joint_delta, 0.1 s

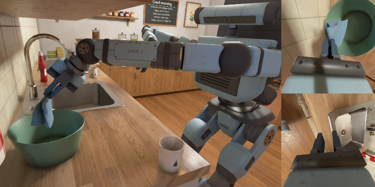R joints 128 66 -123 141 -108 54 -9, 451 -249 189, 52 29 -80, 85 -9 52, 26. L joints 96 9 -98 45 79 -50 -60, 919 85 207, 68 -16 -72, -70 17 -70, 5. Torso joints 283. Camera 898 666 396, -42 -85 -33, -90 43 4

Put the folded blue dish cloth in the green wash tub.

R500500500500500500499500 L495494500490497505499495
